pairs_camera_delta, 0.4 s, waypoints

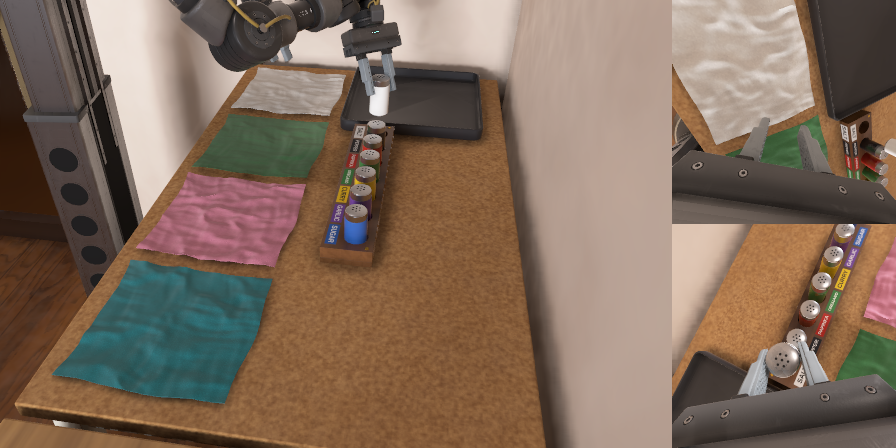R 92 -281 1228, 22 96 17, -89 27 -36, 39. L -133 -402 1424, 33 78 53, 72 15 -68, 40. Base. Camera 677, 0 -80 -61

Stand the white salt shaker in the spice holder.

R: position x=+1 y=+29 z=+53 rotation rx=+0.1 ry=+0.2 rz=+0.0 grip=-5 | L: position x=+0 y=+0 z=+0 | base forward=+0 left=+0 turn_left=+0.0
